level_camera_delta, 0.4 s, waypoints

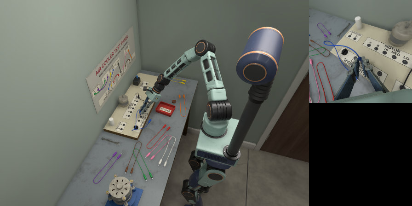R -111 1155 1037, -55 78 -29, -46 1 89, 11. Base. Camera 1245, -1 72 69, 100 2 0

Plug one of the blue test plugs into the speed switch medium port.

R502510502500500500489 B499500500
